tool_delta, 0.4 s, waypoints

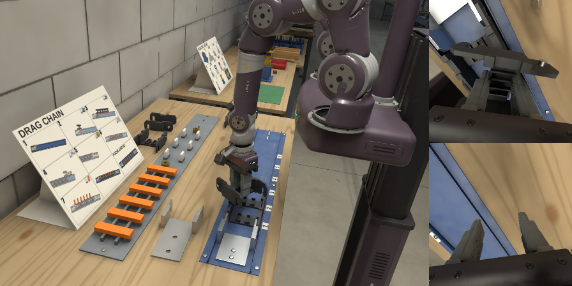R 152 590 1311, 0 100 -1, -83 0 55, 56. L 116 579 890, 7 100 -1, -58 5 81, 35. Base. Camera 656, 3 44 90, 100 -7 0

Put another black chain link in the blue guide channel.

R429543499498499548500 L431538501504500557490 B500500500
